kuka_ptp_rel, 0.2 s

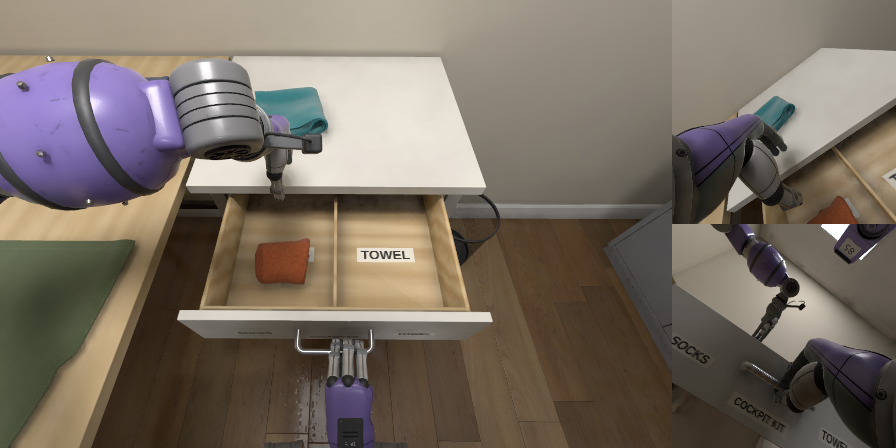R joints 35 21 -95 89 -101 -100 110, 290 -6 698, 92 0 -39, 39 0 92, 0, tips 15 41 124, 21 49 125, 4 44 123, -12 48 121. L joints 103 42 -81 120 39 -85 77, 519 88 853, 2 0 -100, -100 2 -2, 61, tips 15 -10 125, 21 -86 126, 4 -86 125, -13 -88 122. Torso joints 349. Base. Head 0 56. Camera 180 0 1216, 56 0 -83, 0 -100 0

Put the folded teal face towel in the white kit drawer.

R: PTP_REL {A1 -0.02, A2 -0.03, A3 0.00, A4 -0.07, A5 0.00, A6 -0.01, A7 0.04}
L: PTP_REL {A1 1.01, A2 -3.59, A3 0.27, A4 -7.59, A5 -2.21, A6 0.82, A7 0.10}
L: GRIP(65.7)
